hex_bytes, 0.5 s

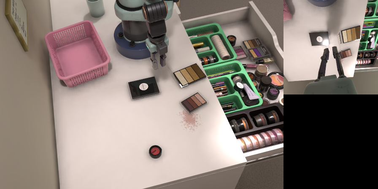R -4 676 599, 1 100 9, 91 -5 42, 12. Camera 799, -6 81 59, 100 8 0

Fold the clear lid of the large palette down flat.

7FC86C8D8800800800FFF
